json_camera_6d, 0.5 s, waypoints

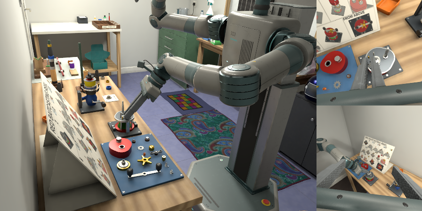R -36 -485 1142, -30 75 -59, -91 -3 42, 128. L -122 36 1025, -63 73 25, -17 -45 88, 9. Base. Camera 575, 5 -89 -45
{"right": {"position": [-0.036, -0.485, 1.142], "rotation": [-0.294, -0.664, -0.687, -0.907, -0.033, 0.420], "gripper": 0.128}, "left": {"position": [-0.122, 0.036, 1.025], "rotation": [-0.755, -0.511, -0.411, -0.173, -0.449, 0.876], "gripper": 0.009}, "base": [0.000, 0.000, 0.000]}

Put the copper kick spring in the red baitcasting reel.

{"right": {"position": [-0.036, -0.485, 1.142], "rotation": [-0.294, -0.663, -0.688, -0.907, -0.034, 0.420], "gripper": 0.128}, "left": {"position": [-0.114, 0.029, 1.006], "rotation": [-0.790, -0.469, -0.394, -0.173, -0.446, 0.878], "gripper": 0.010}, "base": [0.000, 0.000, 0.000]}
